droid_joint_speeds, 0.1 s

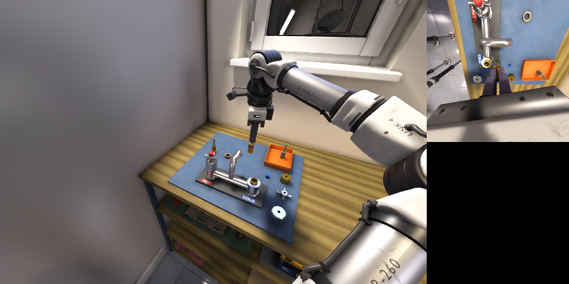R joints 52 117 -76 94 -63 101 137, 723 4 229, 1 -1 -100, 100 0 1, 7. Torso joints 498. Base. Camera 255 22 527, 79 20 -58, 25 -97 0

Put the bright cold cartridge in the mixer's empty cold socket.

[0.50, -0.13, 0.01, 0.73, -0.06, -0.30, 0.38, 1.00, 0.000, 0.000, 0.000, 0.00]
